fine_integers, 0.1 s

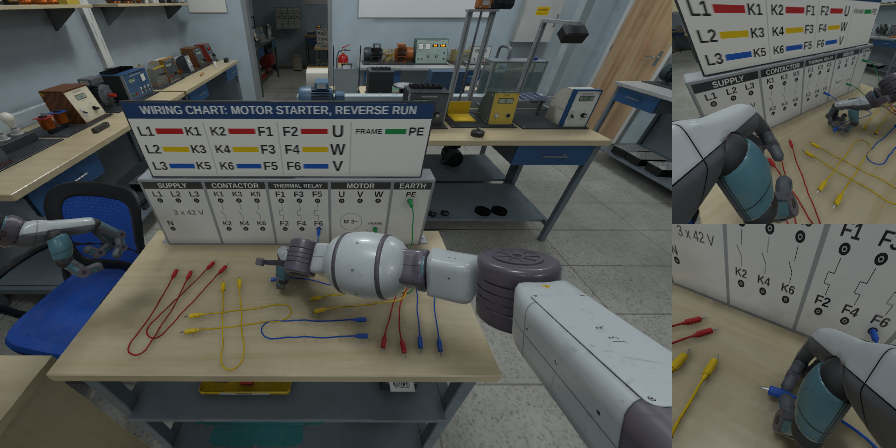R 772 180 817, -3 31 -95, 100 8 0, 0, tips 24 43 133, 27 68 136, 9 54 80. L 644 542 1021, -16 -47 -87, -94 34 -1, 13, tips 24 -35 133, 26 -82 136, 8 -54 93. Base. Head 0 38. Camera 163 0 1519, 79 0 -62, 0 -100 0
77168,18012,81697,-19565,-21302,-3120,0,2407,4292,13264,2733,6850,13562,877,5438,8031,64379,54239,102111,15397,-22042,4217,1287,2436,-3466,13285,2567,-8153,13565,827,-5433,9292,0,0,0,-8,6632

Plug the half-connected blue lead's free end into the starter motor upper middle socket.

77766,15207,85480,-21065,-19578,-2855,0,2559,4989,12965,2831,6144,13159,877,5533,7852,64336,54212,102153,15400,-22047,4215,1280,2450,-3483,13284,2537,-8132,13562,827,-5431,9299,-8,-13,2,-8,6632
